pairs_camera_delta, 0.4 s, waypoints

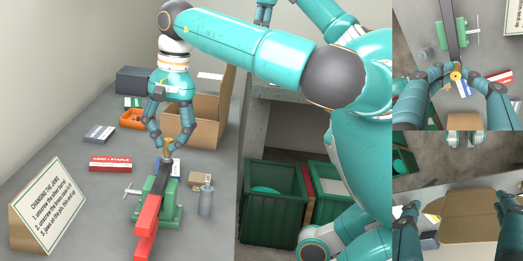R 178 -252 1280, -10 93 35, -23 32 -92, 126, tips 0 -75 146, 12 74 147, -12 74 147. L -57 22 909, -10 93 35, -95 -20 25, 10, tips 0 14 145, 12 -13 147, -12 -13 146. Base. Camera 480, 10 -93 -35

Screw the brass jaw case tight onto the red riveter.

R: position x=+0 y=+0 z=+0 | L: position x=+2 y=-12 z=-4 rotation rx=+0.0 ry=+0.1 rz=+0.1 grip=+18 thumb thumb_x=+0 thumb_y=+8 thumb_z=+0 index index_x=+0 index_y=-11 index_z=+0 middle middle_x=+0 middle_y=-10 middle_z=+0 | base forward=+0 left=+0 turn_left=+0.0
